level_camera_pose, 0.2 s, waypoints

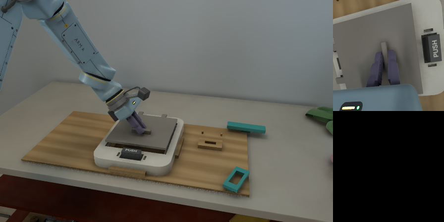R -72 435 720, 58 80 -14, -22 -1 -98, 11. Base. Camera 507, 0 46 89, 100 -1 0
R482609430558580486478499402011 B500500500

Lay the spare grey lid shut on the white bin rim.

R482609430559580486478499402000
